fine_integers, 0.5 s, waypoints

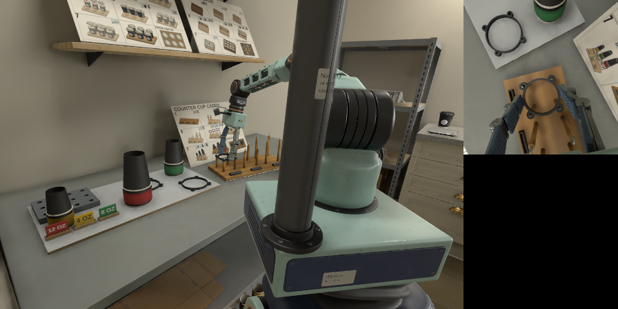R 662 124 94, -9 20 -98, 91 41 0, 75. Camera -369 276 445, 93 -16 -33, -16 -99 4
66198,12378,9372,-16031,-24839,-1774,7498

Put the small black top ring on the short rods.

66204,12380,9079,-16029,-24838,-1767,9118
